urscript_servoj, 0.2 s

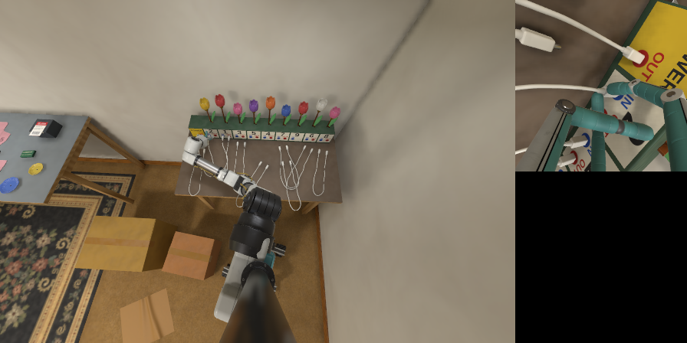R joints 18 23 5 79 -16 -83 66, 543 -657 891, 16 -62 -77, 19 -75 64, 37, tips 0 54 154, 8 10 199, -8 -1 197. Torso joints 489. Base. Head -72 66. Camera -5 -68 1991, 12 -38 -92, -95 -31 0
servoj([0.3116, 0.4024, 0.0844, 1.3779, -0.2808, -1.4423, 1.1582])
rq_move(201)
set_thumb([0.000, 0.054, 0.154])
set_index([0.008, 0.010, 0.199])
set_middle([-0.008, -0.001, 0.197])
set_torso([0.489])
set_base([0.000, 0.000, 0.0000])
set_head([-1.2604, 1.1511])

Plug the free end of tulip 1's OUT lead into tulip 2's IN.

servoj([0.3090, 0.3982, 0.0826, 1.3851, -0.2829, -1.4489, 1.1592])
rq_move(214)
set_thumb([0.000, 0.053, 0.154])
set_index([-0.003, 0.001, 0.194])
set_middle([0.003, -0.001, 0.193])
set_base([0.000, 0.000, 0.0003])
